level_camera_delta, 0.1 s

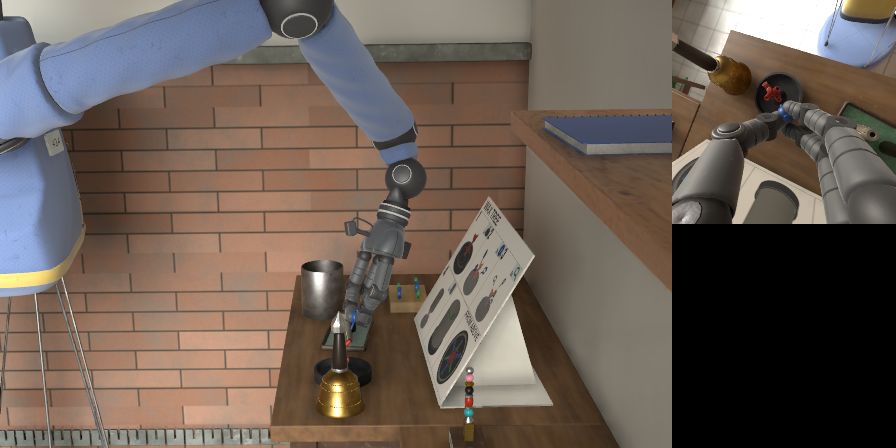R 37 616 1704, -33 89 -32, -32 21 92, 0, tips 0 -6 175, 15 7 177, -15 6 177. Base. Camera 721, 0 25 97, 100 1 0

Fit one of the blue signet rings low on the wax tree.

R499509498498500501500t500505498i500496498m500497499 B500500500
